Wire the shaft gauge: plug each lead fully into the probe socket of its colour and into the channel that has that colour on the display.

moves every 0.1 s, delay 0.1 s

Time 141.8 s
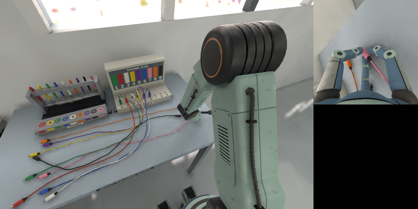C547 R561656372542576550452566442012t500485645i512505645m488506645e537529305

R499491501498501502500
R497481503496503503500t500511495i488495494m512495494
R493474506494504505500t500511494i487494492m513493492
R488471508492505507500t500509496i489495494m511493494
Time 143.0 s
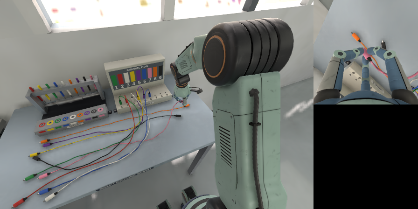C547 R537637383516598508420518443010t500487644i511506644m487506645e536529305

R471494514491508514500
R471494514491508514500i484492490m518490489
R472495514491508514500
R472495515492508515500
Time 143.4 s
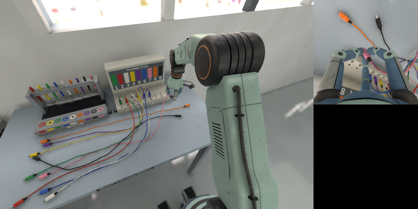C547 R524634389496600494412494453010t500487644i511506644m487506645e536537314

R472496516492508515500
R472497517493508515500
R472499519493508515500
R472500521494507515500
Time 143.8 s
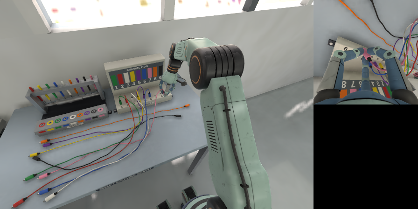C547 R511632397473595485411469466010t500487644i511506644m488506645e536548323

R474505523495507514500
R477509525496506512500
R483510522497504509500
R489507515498503506500
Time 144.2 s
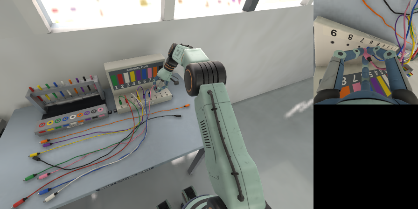C547 R500635406456588481416453475010t500487644i511506644m488506645e537564333

R495504508t500510494i486494492m515492491
Rt500508496i490496495m512494494
R500500500501501501500
R500500500t500508496
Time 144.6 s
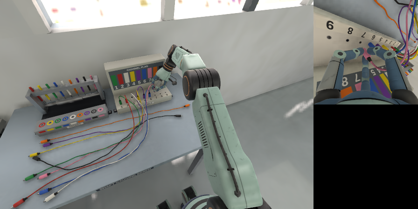C547 R499636409453587482416450477011t500487644i511506645m487506645e537568335

hold
hold
hold
R502505496
R504510493501500501500
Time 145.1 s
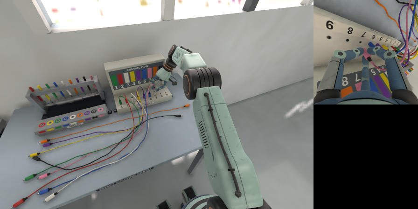C547 R499636408453586482417450477011t500487644i511506645m487506645e537567334

R503509495
R500508499
R497507501
R497506501500501499500
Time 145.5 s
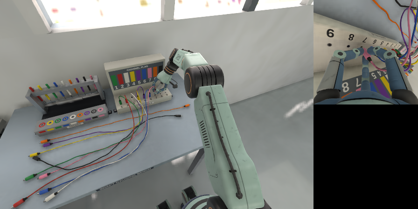C547 R499640407452586483417449477011t500487644i511506645m487506645e537565334

R499507500501501495500
R499509499503500491500i489495494m513492492
R498511499503500489500t500510495i486493493m515491491
R499512499503500488500t500510494i484491490m517489489
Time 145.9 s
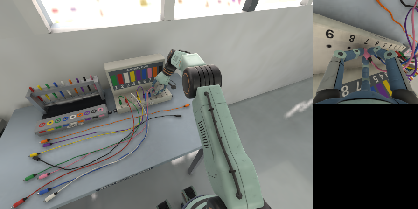C547 R499643407460590486413457476011t500488644i511507645m488508645e534564333

R499511500502500491500t500510495i483491490m517488489
R499510500501500495500
hold
hold
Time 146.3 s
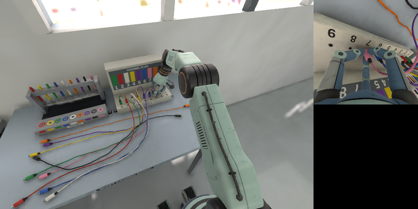C547 R499644407469594489409467475009t500489643i511507644m488507644e532562332

hold
R500505500t500505498i491496496m509494496
R500502500t500500499i499500500m501500500
R500501500t500498500i501501500m499501500
R499499500501500499500
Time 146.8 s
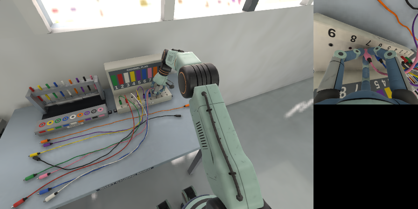C547 R499643407469594489409467475012t500488644i512507645m487508645e532562331

R499495500502500494500
R500491500504501489500
R499489499505501487500
R498488499505500486500
